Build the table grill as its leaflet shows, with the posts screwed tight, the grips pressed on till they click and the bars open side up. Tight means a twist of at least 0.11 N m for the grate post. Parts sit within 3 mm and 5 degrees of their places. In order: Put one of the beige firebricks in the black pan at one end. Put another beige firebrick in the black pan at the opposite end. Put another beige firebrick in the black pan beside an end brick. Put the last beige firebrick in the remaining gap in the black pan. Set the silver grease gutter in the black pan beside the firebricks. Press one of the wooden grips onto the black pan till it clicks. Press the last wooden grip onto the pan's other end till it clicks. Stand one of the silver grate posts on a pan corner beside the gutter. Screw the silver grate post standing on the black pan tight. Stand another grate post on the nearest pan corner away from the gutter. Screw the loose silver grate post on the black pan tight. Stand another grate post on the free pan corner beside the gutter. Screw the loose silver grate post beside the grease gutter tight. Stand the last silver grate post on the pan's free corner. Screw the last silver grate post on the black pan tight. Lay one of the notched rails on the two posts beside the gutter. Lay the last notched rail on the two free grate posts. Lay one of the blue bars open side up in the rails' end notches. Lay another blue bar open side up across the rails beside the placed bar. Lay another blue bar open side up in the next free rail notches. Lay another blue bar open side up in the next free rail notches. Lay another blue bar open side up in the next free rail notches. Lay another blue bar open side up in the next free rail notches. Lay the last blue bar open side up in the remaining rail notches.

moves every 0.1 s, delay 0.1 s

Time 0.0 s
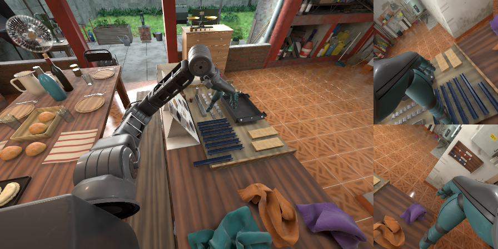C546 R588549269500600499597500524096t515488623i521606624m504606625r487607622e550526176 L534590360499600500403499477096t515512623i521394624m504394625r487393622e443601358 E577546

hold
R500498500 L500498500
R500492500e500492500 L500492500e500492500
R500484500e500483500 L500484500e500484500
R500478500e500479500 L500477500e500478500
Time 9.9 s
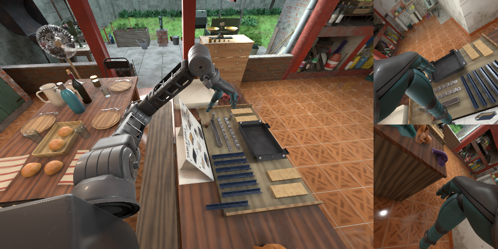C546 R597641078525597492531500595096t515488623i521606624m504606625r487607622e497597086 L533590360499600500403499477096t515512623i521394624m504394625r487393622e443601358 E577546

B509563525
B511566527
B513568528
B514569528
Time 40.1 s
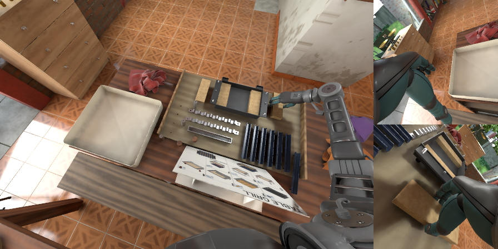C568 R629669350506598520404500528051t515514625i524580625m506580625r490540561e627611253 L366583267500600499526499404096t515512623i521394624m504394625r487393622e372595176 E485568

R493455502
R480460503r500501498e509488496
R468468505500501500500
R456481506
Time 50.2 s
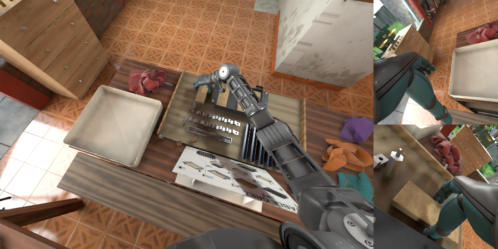C568 R521672377504599514404500529067t515506625i523587625m507588625r490540566e578618285 L366584267500600499526499404096t515512623i521394624m504394625r487393622e372595176 E485568

Rt500511500i500489500m500488500
Rt500509500i501500500m500499500
Rt500509499i500496499m499497498r500501499
Rt501520497i499490499m499491497r500500497
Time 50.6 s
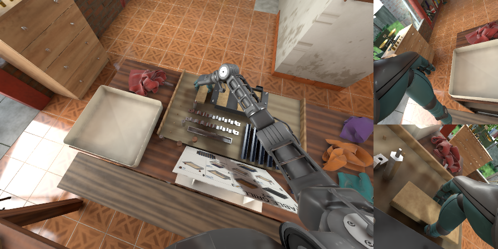C568 R521672377504599514404500529054t515512625i524581626m507581626r490540566e578618285 L366584267500600499526499404096t515512623i521394624m504394625r487393622e372595176 E485568

R500498500t502527494i498484497m499485496
R500486500i499485498r500500497
R500471500t502528493i499483497m500484496r500500497
R500459502t501529494r500500497
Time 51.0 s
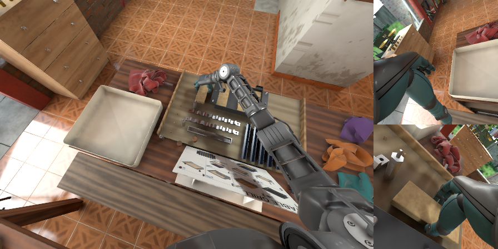C568 R521670377504599513404500529051t516514624i523580625m506580625r490540563e579618285 L366584267500600499526499404096t515512623i521394624m504394625r487393622e372595176 E485568

R501455501r500500497
R507457497
R516464493m499485497r500501497
R531479488
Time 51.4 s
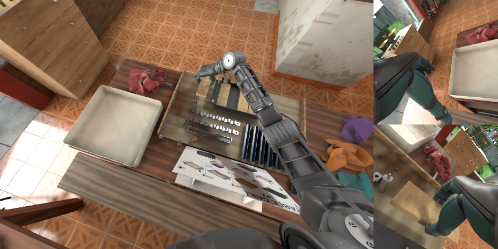C568 R523652376504599514404500529051t515513624i524579625m507579625r490540559e583615286 L366584267500600499526499404096t515512623i521394624m504394625r487393622e372595176 E485568

R542491483
R548498481t502530494r500501499
R548499481
R547499482
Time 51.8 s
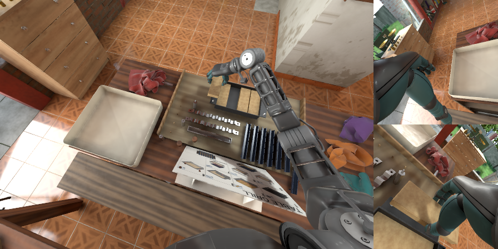C568 R542647369504599514404500529051t515513624i524579625m506579625r490542557e601616277 L366584267500600499526499404096t515512623i521394624m504394625r487393622e372595176 E485568

R546500482r500501499
R541506484
R533512487
R520517492
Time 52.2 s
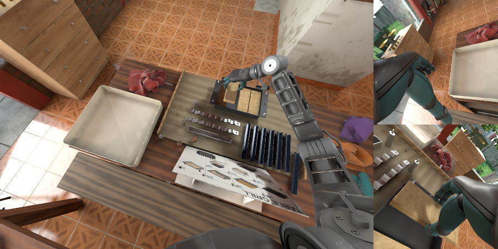C568 R561649361504599514404500529051t515513624i524579625m506579625r490543556e613615268 L367584267500600499526499404096t515512623i521394624m504394625r487393622e372595176 E485568

R508518497
R502512500
hold
hold
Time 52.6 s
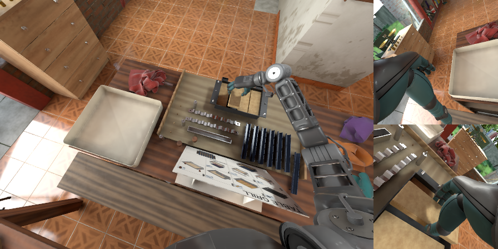C568 R564655360504599514404500529051t515513624i524579625m506579625r490543556e614617266 L366584267500600499526499404096t515512623i521394624m504394625r487393622e372595176 E485568

hold
R499501500501500499500
R499504501
R499509500501500499500
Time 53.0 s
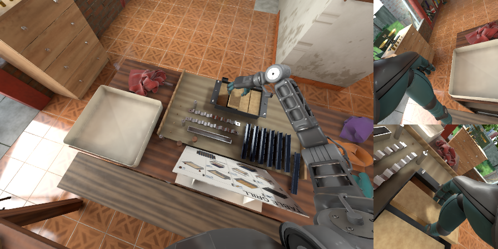C568 R564657360505599514404500529051t515513624i524579625m506579625r490543556e614617265 L366584267500600499526499404096t515512623i521394624m504394625r487393622e372595176 E485568

R500512500
R500514500
R500513501t502523496i499488498m500489497
R500508500t500508499i500496499m500496499
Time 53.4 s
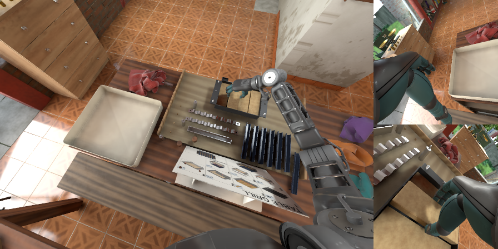C568 R564662360505599515404501529051t515513624i524579625m506579625r490543556e613618265 L366584267500600499526499404096t515512623i521394624m504394625r487393622e372595176 E485568

Rt500499500i500501500m500501500
Rt500497500i500504500m500504500
Rt500496500i500506501m500505500
Ri500507501r500498504
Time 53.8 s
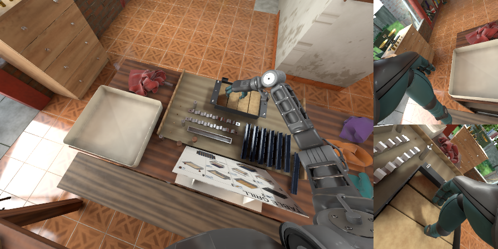C568 R564663360505599515404500529055t515510624i524580625m507582625r490543556e613619264 L366584267500600499526499404096t515512623i521394624m504394625r487393622e372595176 E485568

Rt500499500i500507501r500497506
R499503499i500506500r500498507
Rt500501500i500506500r500500506
Rt500501500
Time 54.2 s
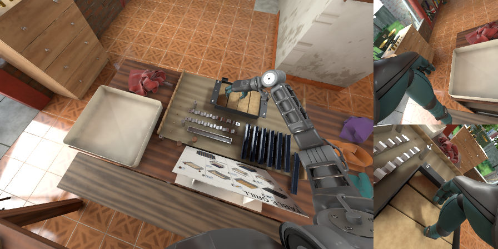C568 R564662360505599516404500529061t515508624i523585625m507585625r490540563e613619264 L367584267500600499526499404096t515512623i521394624m504394625r487393622e372595176 E485568

hold
Rr500500501
hold
hold
hold
Ri501502500
hold
hold
Ri501501500
hold
hold
Ri501500500
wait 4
Ri500499500
hold
hold
hold
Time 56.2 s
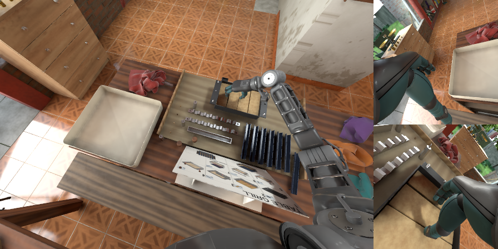C568 R564662360505599516404500529061t515509624i523586625m507585625r490540566e613619264 L366584267500600499526499404096t515512623i521394624m504394625r487393622e372595176 E485568

hold
Ri500499500
hold
Ri500498500
hold
Ri501498500
hold
hold
hold
hold
hold
hold
Ri500498500
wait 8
Ri500499501
hold
hold
hold
hold
Ri500499500
hold
hold
hold
Re507492502
Ri500499499e513484504
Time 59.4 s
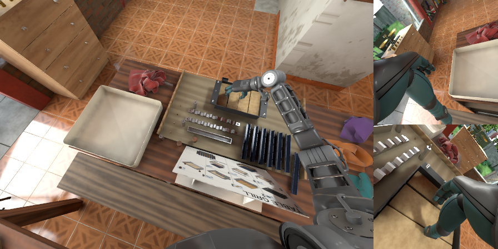C568 R564662360504599516404500529060t515509624i524584626m507585625r490540566e614617265 L366584267500600499526499404096t515512623i521394624m504394625r487393622e372595176 E485568

R501502499i500500499e516479506
R501502500e515478506
Re513479506
Re512479506
